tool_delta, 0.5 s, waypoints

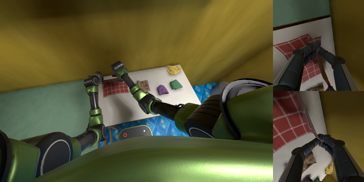R -117 739 534, 10 80 60, 2 -60 80, 0, tips 0 -5 147, 12 6 148, -12 7 148. L -331 740 493, -8 93 35, 15 -34 93, 0, tips 0 4 146, 12 -5 148, -12 -5 147. Base. Head -11 63. Camera 853, 0 89 45, 100 0 0

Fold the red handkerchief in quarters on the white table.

R488455484494505502501t500513494i500489495m500490495 L483453496490499498500t500486493i500513494m500509496 B500500500 E500500
